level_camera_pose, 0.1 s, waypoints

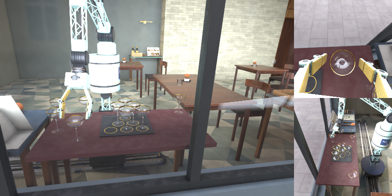R -388 422 924, -1 89 -45, -100 0 2, 130. Base. Camera 1340, 1 31 95, 100 -3 0
R403605481499589455400500502130 B500500500

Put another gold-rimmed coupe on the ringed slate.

R403609480499589455400500502130
